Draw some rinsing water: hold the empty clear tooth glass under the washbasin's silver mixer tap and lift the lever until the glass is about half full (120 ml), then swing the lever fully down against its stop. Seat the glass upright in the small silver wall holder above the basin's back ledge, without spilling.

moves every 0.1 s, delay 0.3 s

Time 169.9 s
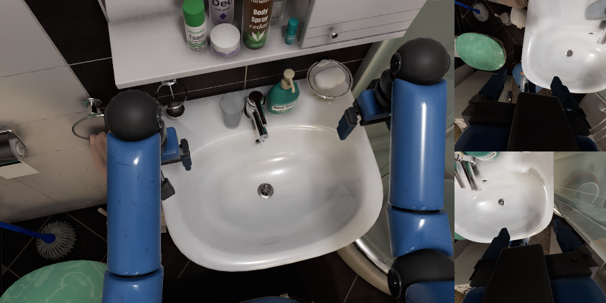C569 R568678332500600500598500521094e568644256 L464678310500600500598500521094e463643234

hold
R500502500 L500502500
R500507500e500508500 L500507500e500508500
R500514499e500516500 L500514499e500516500
R500520500e500521499 L500520500e500520500
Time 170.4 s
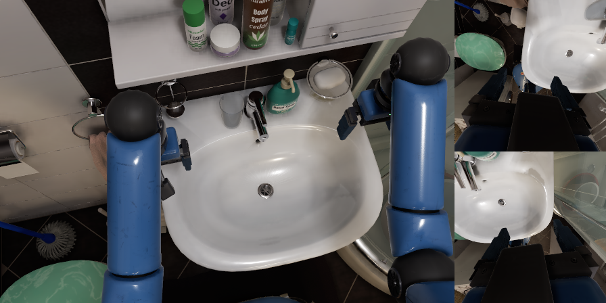C569 R568678332500600500598500521094e568644256 L464678310500600500598500521094e463643234

R500525500e500521499 L500525501e500521499
R500525500e500521499 L500525500e500521499
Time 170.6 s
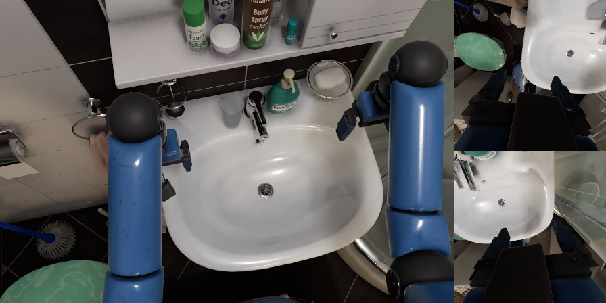C569 R568681332500600500598500521094e568645256 L464681310500600500598500521094e463645234

R500521500e500520500 L500521499e500520499
R500519500e500520500 L500519499e500520500
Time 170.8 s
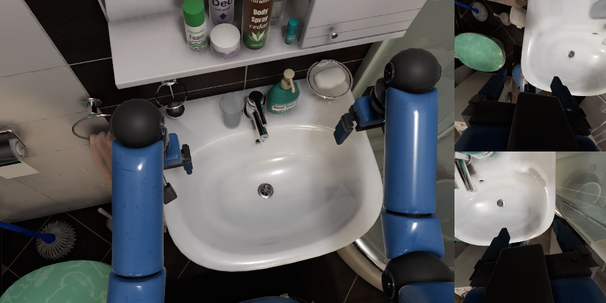C569 R568686332500600500598500521094e568650255 L464686310500600500598500521094e463649234

R500520499e500520500 L500520500e500520500
R500519499e500520500 L500519500e500520500
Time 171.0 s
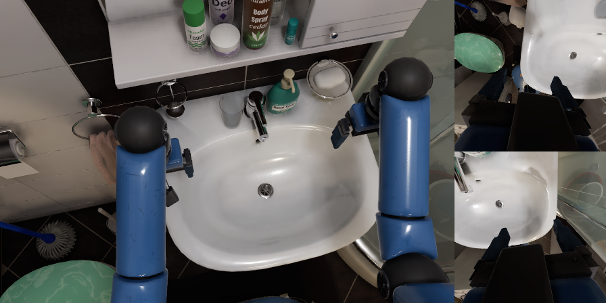C569 R568691332500600500598500521094e568654255 L464691310500600500598500521094e463654233

R500519500e500520500 L500518500e500520500
R500519500e500520501 L500519500e500520500
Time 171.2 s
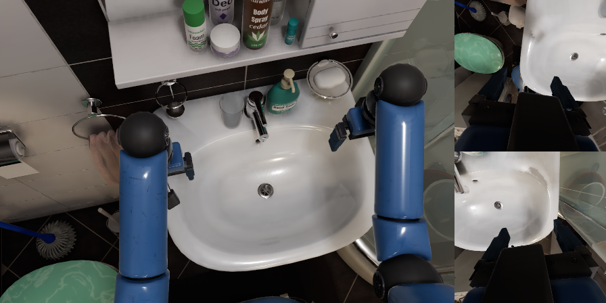C569 R568696332500600500598500521094e568659255 L464696310500600500598500521094e463658233

R500519500e500520500 L500519500e500520500
R500516500e500520501 L500516500e500520501
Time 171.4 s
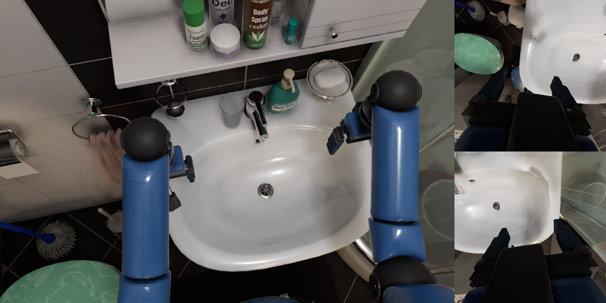C569 R568700331500600500598500521094e568663255 L464700310500600500598500521094e463663233

R500509500e500516502 L500510500e500516502
hold
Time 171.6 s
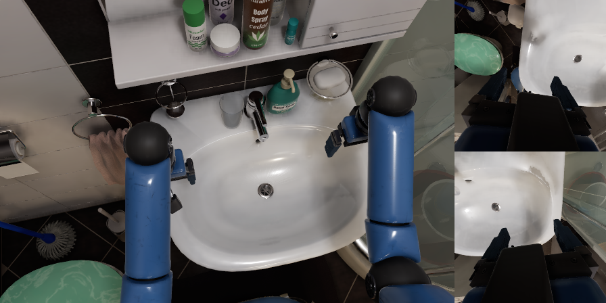C569 R568705332500600500598500521094e568668255 L464705310500600500598500521094e463667233

hold
L500499499
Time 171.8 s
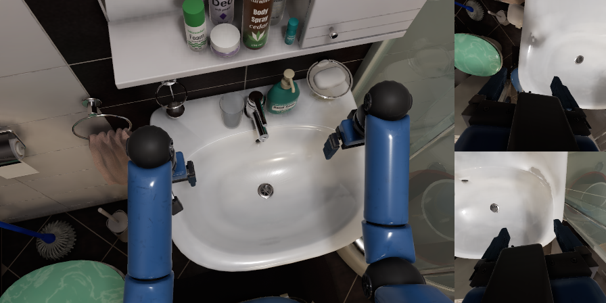C569 R568708332500600500598500521094e568672255 L464708310500600500598500521094e463672234

hold
hold
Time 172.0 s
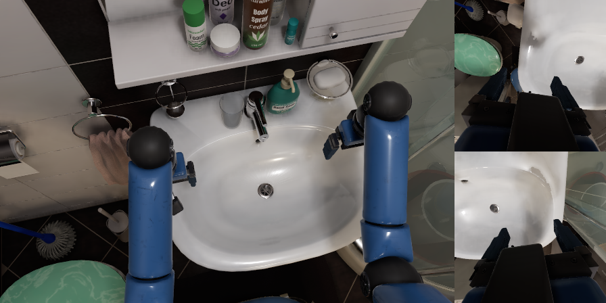C569 R568708332500600500598500521094e568674256 L464708310500600500598500521094e463674234

R498500501502501502460 L502500503502501500488
R496498504504502504460 L504500506505503499500
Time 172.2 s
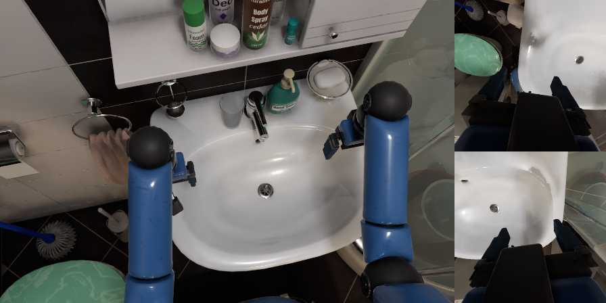C569 R568708332500600500598500521094e568674256 L464708310500600500598500521094e463674234

R494496507507503508460 L507499511509505498500
R491495509510504511460 L510499515512507498500
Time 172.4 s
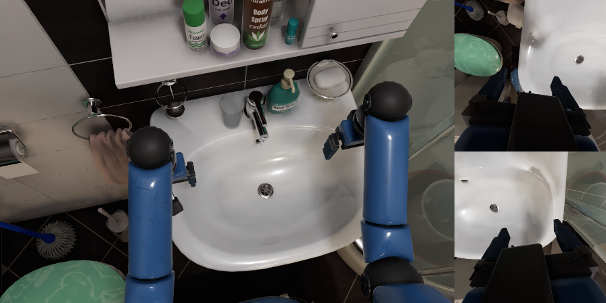C569 R568708332500600500598500521094e568674256 L464708310500600500598500521094e463674234

R490494511511505513464 L512499517514508498500
R490493512511505513500 L513498519515508497500
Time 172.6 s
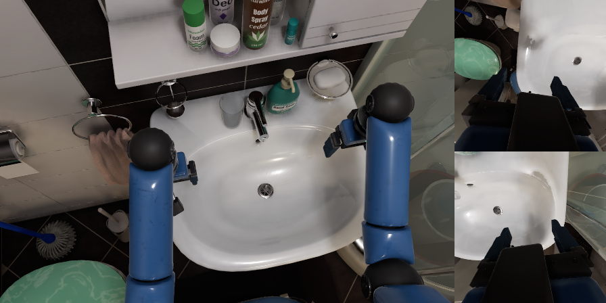C569 R567708333495600504598504519079e568674255 L465708312501600505598498518094e463674233

R490494512511505513500 L513497519515508497500
R490493512512505513500 L512498519515509497500
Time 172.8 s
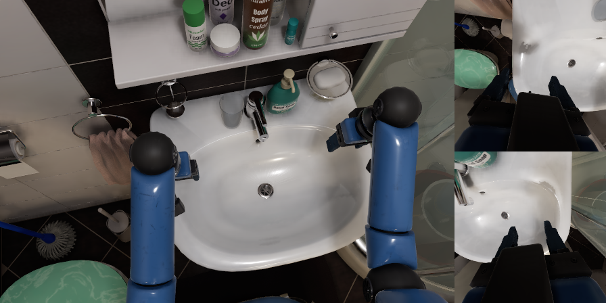C569 R564706335487598512598511516054e569675253 L467708316503599515599495512082e463675232

R490493511512505513500 L513497519515509497500
R490492511512505513500 L513497519515508497500
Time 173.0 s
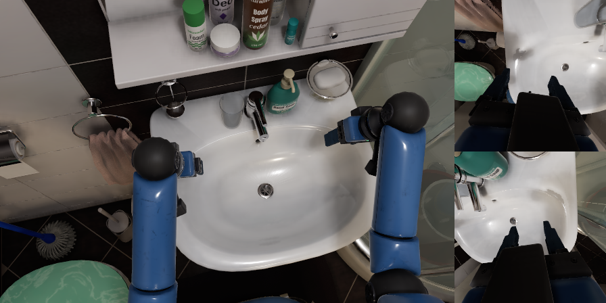C569 R562705338478595521597520514050e570676251 L470707320507596526600492505082e464675230

R491492511511504513500 L513497519515508497500
R492492511510504512500 L512497518515508498500
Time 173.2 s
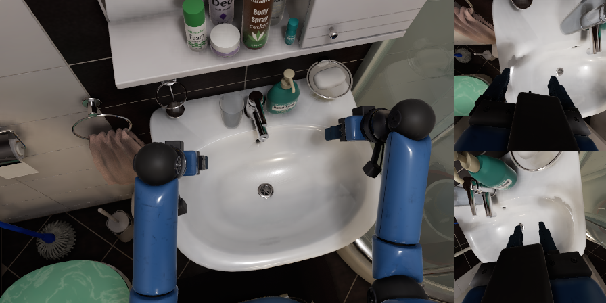C569 R560703341469590531595528512035e571677248 L473707324511593536599490497082e464676228

R494494508508504509500 L513497518515509498500
R496496505506503506500 L513497518515509497500
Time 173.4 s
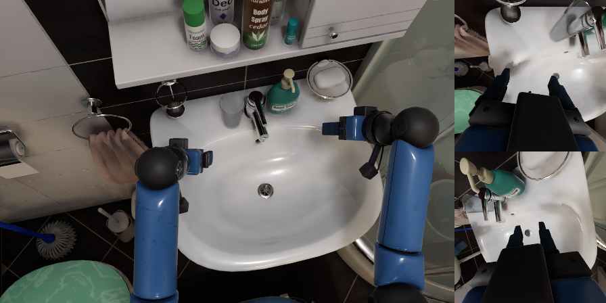C569 R558702343462584540592537512035e571678245 L476706329515588545599488489082e464677226

R498498502 L513496518515508497500
L513496517515508497500
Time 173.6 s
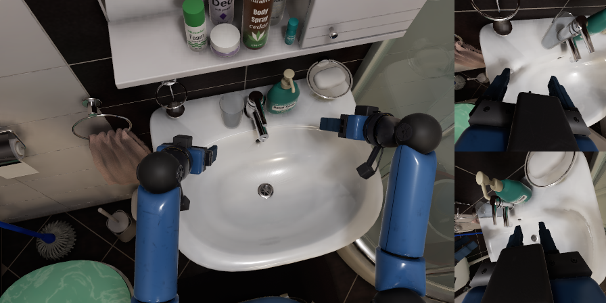C569 R556700345456577547589544511035e571679243 L479705333520582554598488482082e464678224

L514496517515509497500
L513496517515509497500
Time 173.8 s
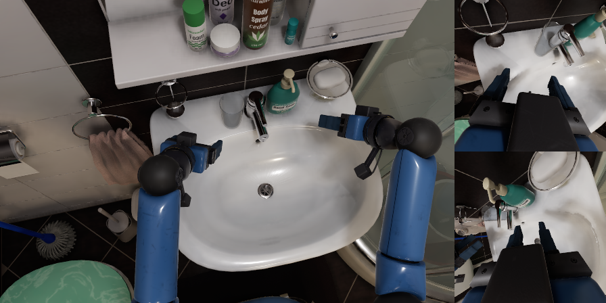C569 R556699346455574550588546511035e571679241 L482705337526575561596489474082e464678223

L513495517515509497500
L513495517515508497500
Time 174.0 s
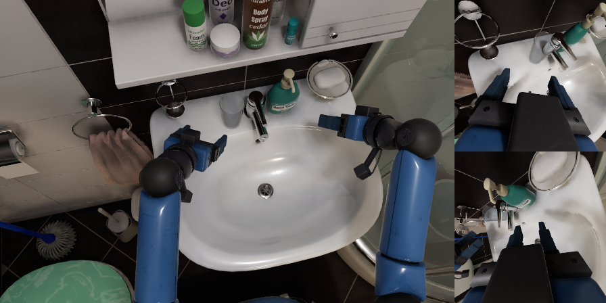C569 R555699346455574550588546512035e571679241 L485704341531567567594490466082e464678223

L513496516514508497500
L512496514513508497500
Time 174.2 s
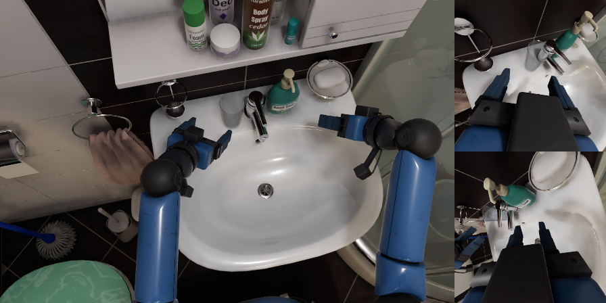C569 R555699346455574550588546512035e571679241 L488703345538558572591492459082e463678223

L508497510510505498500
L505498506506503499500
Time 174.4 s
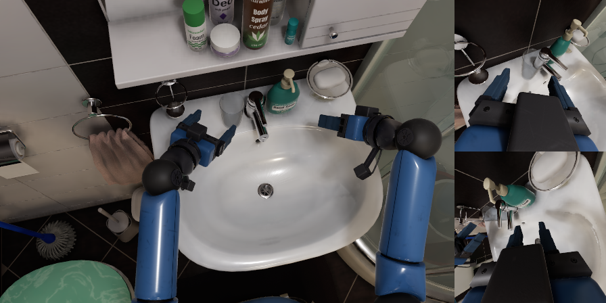C569 R555699346455574550588546512035e571679241 L491702348543549576588495452082e463678224

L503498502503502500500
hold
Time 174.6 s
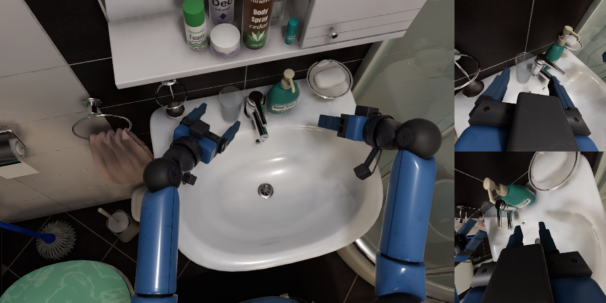C569 R555699346455574550588546512035e571679241 L493701351549541577585498447082e463677226

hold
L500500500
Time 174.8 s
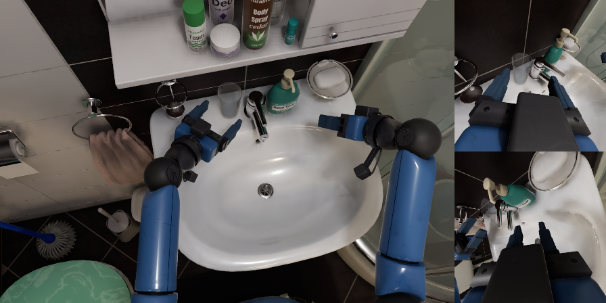C569 R555700346455574550588546512035e571679241 L494701353550538578584500446082e463677227

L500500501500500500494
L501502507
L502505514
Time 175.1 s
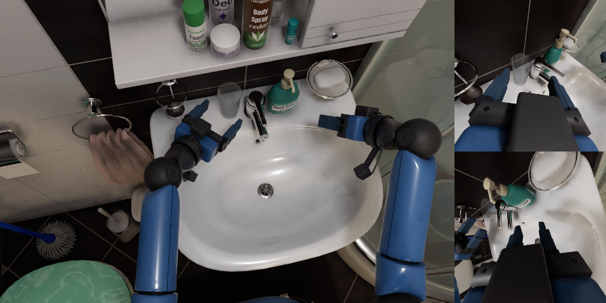C569 R555699346455574550588546512035e571679241 L494701352550538578584500446082e463677227

L504509524
L505511532
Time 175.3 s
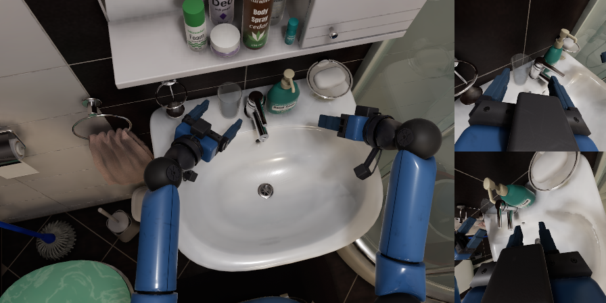C569 R555699346455574550588546512035e571679241 L494701353550538578584500446082e463677227

L507510530
L509509523
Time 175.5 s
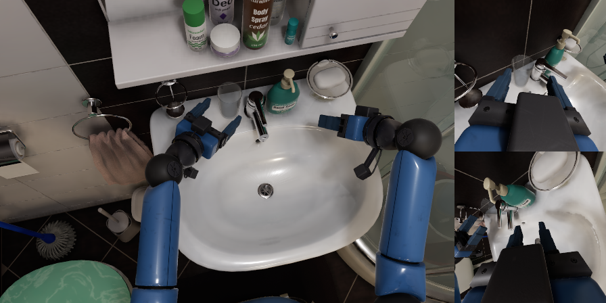C569 R555699346455574550588546512035e571679241 L495702356550538578584500446076e463675230

L509508516
L507505511
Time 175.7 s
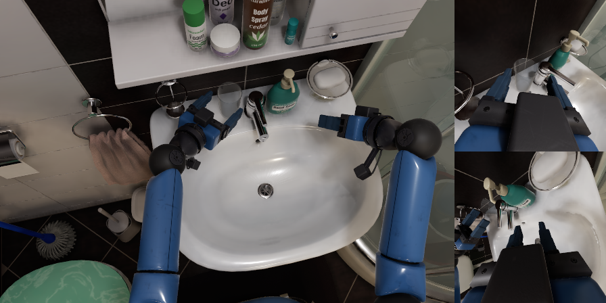C569 R555699346455574550588546512035e571679241 L496705363550538578584500445076e464671238

L504502506
hold
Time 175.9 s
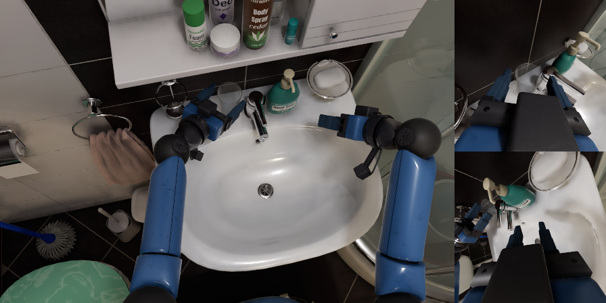C569 R555700346455574550588546512035e571679241 L498707368551538578584500445076e465667245

L500500500
L500500500500500500471
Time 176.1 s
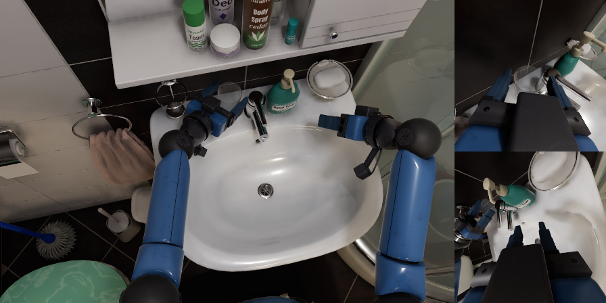C569 R555700346455574550588546512035e571679241 L499708371550538578584500446076e465664248

hold
hold
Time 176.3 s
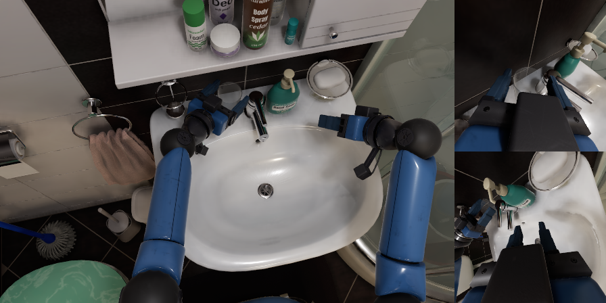C569 R555700346455574550588546512035e571679241 L500708372550538578584500446076e466664249

L500500499
hold
hold
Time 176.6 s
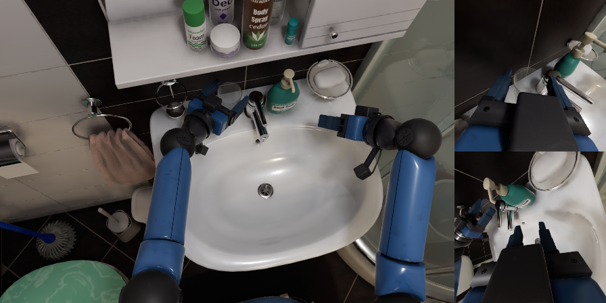C569 R555700346455574550588546512035e571679241 L500708372550538578584500446076e466664249

hold
hold
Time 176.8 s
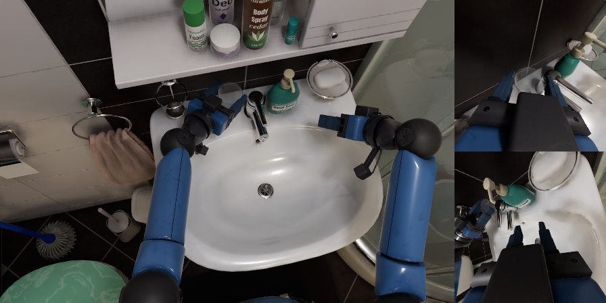C569 R555700346455574550588546512035e571679241 L500708372550538578584500446063e466664249

L497497493
L495494484
L495491470499499499500
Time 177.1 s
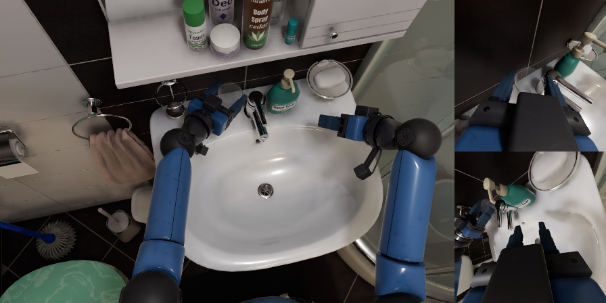C569 R555699346455574550588546512035e571679241 L500708372550538578584500446062e466664249

L495491457498499499500
L498494450497499499500
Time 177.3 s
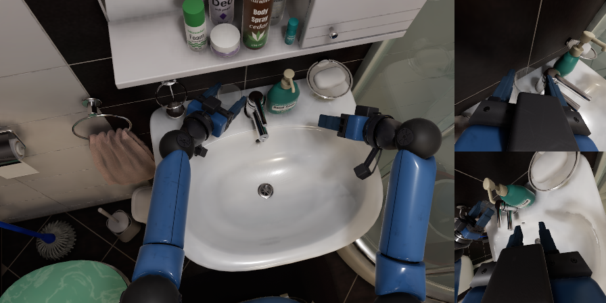C569 R555700346455574550588546512035e571679241 L499708369550538578584500446062e465665247

R499499499 L502499450496498499500
R491500500 L510509454494498499500
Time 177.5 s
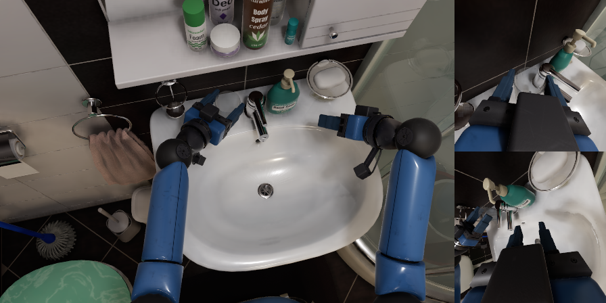C569 R555700346455574550588546512035e571679241 L498706362550539577584499446062e465670240

R481501500 L519519460494498498500
R467502500 L527528472495498498500
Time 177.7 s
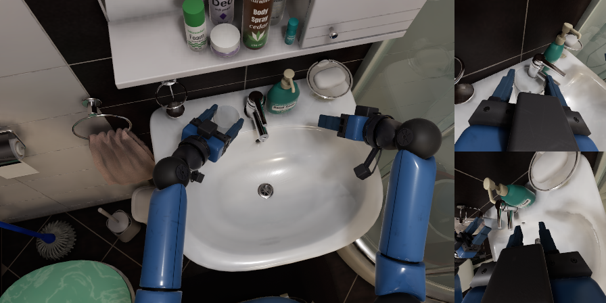C569 R555699346455574550588546512035e571679241 L497705350549541577585497447062e464676228

R454501500 L533534482495498499500
R448502500 L534536487495498499500
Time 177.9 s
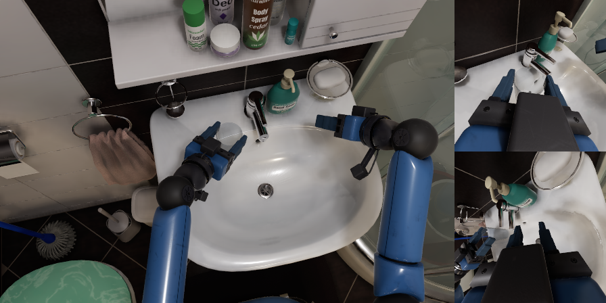C569 R553700346455574550588546512035e571679241 L500708341548544576586494449062e464679219

R449503500 L532534491495498499500
R459507503 L526526501496499500500
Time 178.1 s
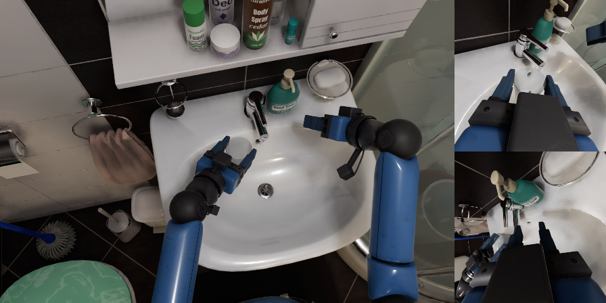C569 R544700346455574550588546512035e569680240 L507715335547546575587491451062e465681213

R470511507 L517518512497499500500
R479515510 L510510520
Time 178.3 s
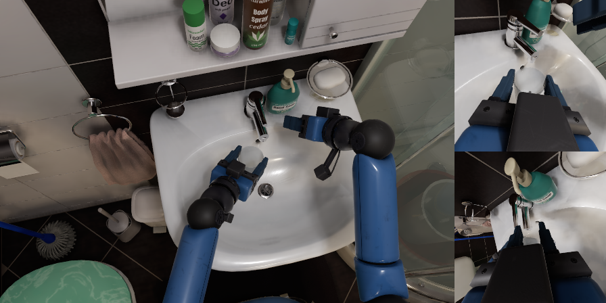C569 R533701346455574550588546511035e566680240 L514723333546549574588489453062e467681213

R485517511 L504504523
R489516511 L501501522
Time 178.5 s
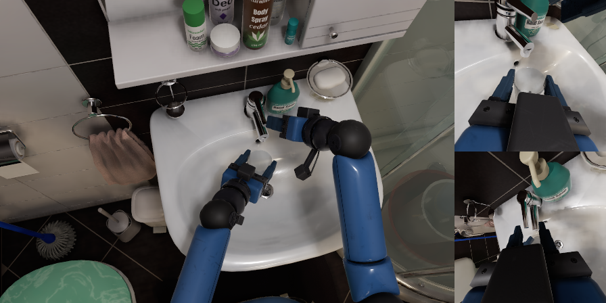C569 R524703347455574550588546512035e564679241 L519728334546551573588487454062e469680215

R491513509 L501500517
L500500509
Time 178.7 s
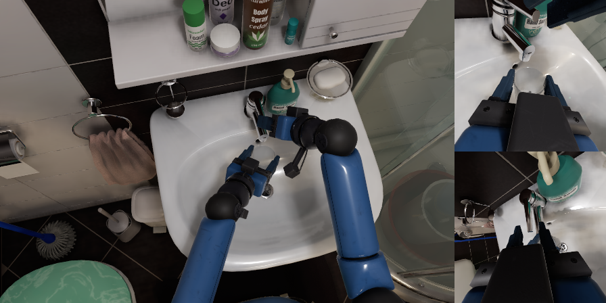C569 R520706350455574550588546511035e562679243 L521730339545551573588487455062e471678221

R499501500
L500499499
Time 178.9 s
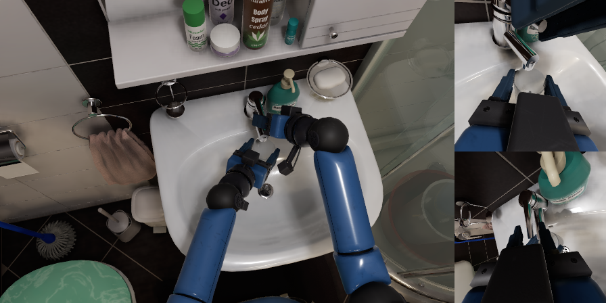C569 R518710352455574550588546512035e561678245 L521730344545551573588487455062e472676227

R501499499500500500464
R501499500
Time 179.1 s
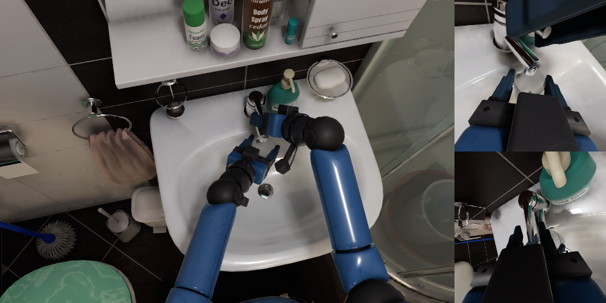C569 R517711353455574550588546512035e561678246 L521731345545552573588487455062e473675229

hold
hold
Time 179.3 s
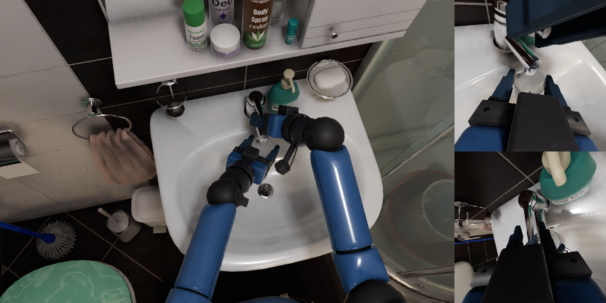C569 R517711353455574550588546512035e561678246 L521731345545552573588487455062e473675229

hold
hold
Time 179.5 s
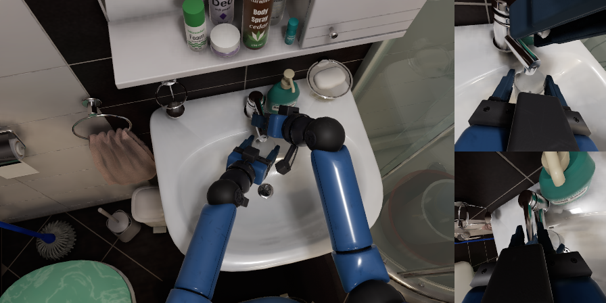C569 R517711353455574550588546512022e561678246 L522731345545552573588487455062e473675229

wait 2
R499496501494499499500
R499492502488500498500
R499489503485500497500
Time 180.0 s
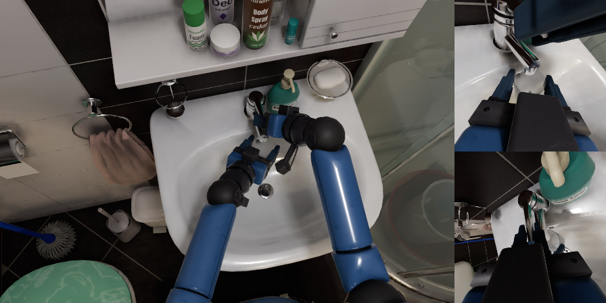C569 R517711353455574550588546511018e561678246 L522731345545552573588487455062e473675229

R499491504486500497500
R499494503492500498500
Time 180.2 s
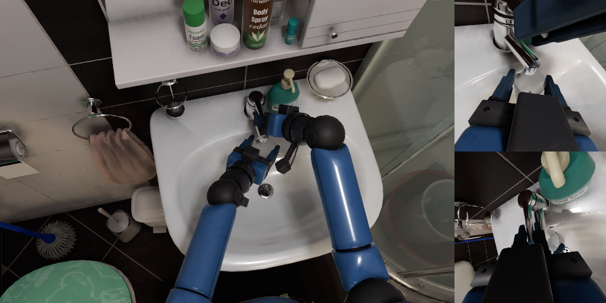C569 R517710353455576547588546510018e561677248 L522731345545552573588487455062e473675229

hold
hold
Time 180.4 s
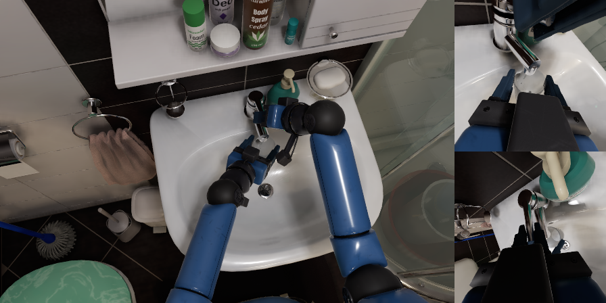C569 R517708353457582538589545505018e559674254 L522731345545552573588487455062e473675229

hold
hold
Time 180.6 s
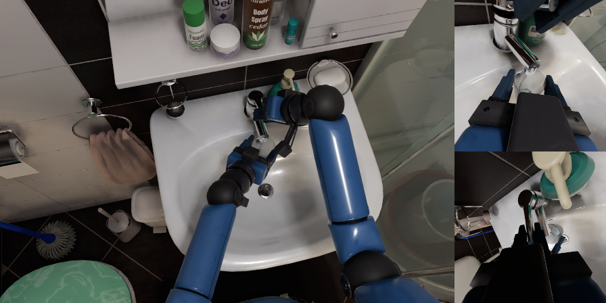C569 R517707353458585532590544501018e558672258 L521731345545551573588487455062e473675229

hold
hold
